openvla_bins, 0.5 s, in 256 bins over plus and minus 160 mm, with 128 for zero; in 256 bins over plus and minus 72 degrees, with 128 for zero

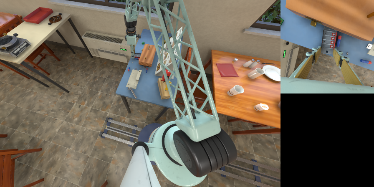R -79 -444 1057, 0 42 91, -6 90 -42, 57. Base. Camera 792, 0 -43 -90

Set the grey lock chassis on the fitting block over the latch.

145 120 132 128 131 135 70 128 128 128
